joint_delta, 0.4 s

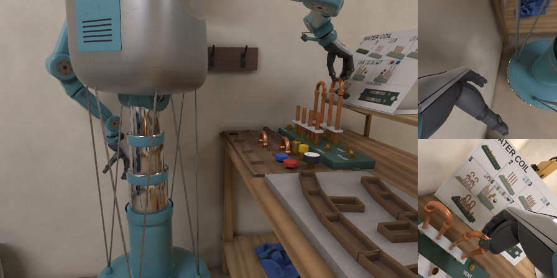R joints 29 74 -36 102 36 -75 79, 450 -525 1030, 1 -1 -100, 63 -78 2, 10, tips 15 35 123, 21 60 125, 5 61 124. L joints -26 15 -15 74 5 -37 17, 71 255 622, -52 0 -85, -85 0 52, 96, tips 15 12 123, 21 -106 124, 4 -106 125. Torso joints 437. Base. Camera -720 -690 1078, 83 50 -25, 52 -85 0

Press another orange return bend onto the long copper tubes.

R488500495504479511514490t500509497i500495498m500496499 B500500500
